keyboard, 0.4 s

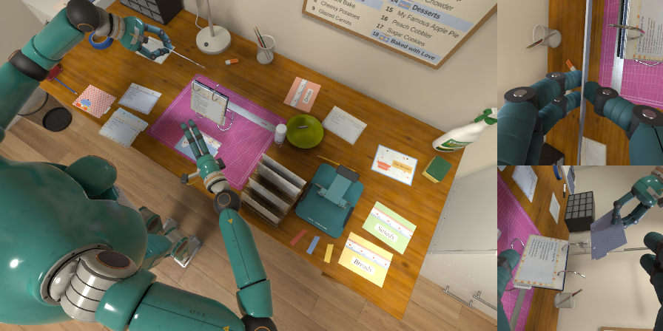R -180 663 327, -49 15 86, 2 -98 19, 119, tips 0 -69 146, 12 68 147, -12 68 147. L -278 603 636, 59 74 33, -41 62 -66, 0, tips 0 10 145, 12 -3 146, -12 -2 147. Base. Camera 948, -1 94 35, 100 1 0

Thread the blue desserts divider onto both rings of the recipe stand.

L> d78 r2 s22 k8 e1 j8
